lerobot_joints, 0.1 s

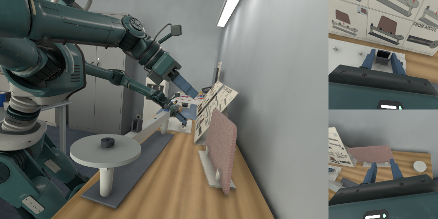R joints 43 107 -29 129 -110 53 51, 444 -420 280, 80 -12 -58, -15 -99 0, 37. L joints 76 26 -94 70 -130 25 38, 697 70 43, 72 -41 -57, -49 -87 0, 44. Torso joints 351. Base. Camera 210 -868 337, 34 91 -22, 94 -33 11
{"right_j1.pos": 42.6, "right_j2.pos": 106.7, "right_j3.pos": -29.0, "right_j4.pos": 129.3, "right_j5.pos": -110.2, "right_j6.pos": 53.1, "right_j7.pos": 51.1, "right_grip.pos": 34, "left_j1.pos": 76.2, "left_j2.pos": 25.9, "left_j3.pos": -94.3, "left_j4.pos": 69.6, "left_j5.pos": -129.6, "left_j6.pos": 25.2, "left_j7.pos": 38.0, "left_grip.pos": 40, "t1.pos": 351.3, "forward.pos": 0.0, "left.pos": 0.0, "turn_left.pos": 0.0}

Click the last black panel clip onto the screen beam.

{"right_j1.pos": 42.7, "right_j2.pos": 106.7, "right_j3.pos": -29.0, "right_j4.pos": 129.3, "right_j5.pos": -110.2, "right_j6.pos": 53.1, "right_j7.pos": 51.0, "right_grip.pos": 34, "left_j1.pos": 76.7, "left_j2.pos": 25.8, "left_j3.pos": -95.0, "left_j4.pos": 69.4, "left_j5.pos": -129.3, "left_j6.pos": 24.8, "left_j7.pos": 38.4, "left_grip.pos": 4, "t1.pos": 351.3, "forward.pos": 0.0, "left.pos": 0.0, "turn_left.pos": 0.0}
